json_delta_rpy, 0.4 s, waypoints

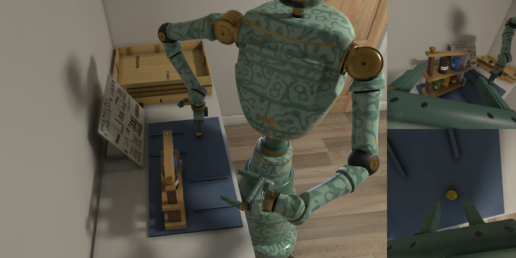R 70 -369 88, 0 0 -100, -82 -57 0, 45. L 454 20 330, 0 -99 -11, -100 0 -1, 110. Base. Camera 1071 305 1250, -58 -41 -70, -55 84 -3

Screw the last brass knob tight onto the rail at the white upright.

{"right": {"position": {"x": 0.5, "y": 0.1, "z": -57.1}, "rotation": {"roll": 0.0, "pitch": 0.0, "yaw": 0.9}}, "left": {"position": {"x": 0.4, "y": 0.2, "z": -0.1}}}
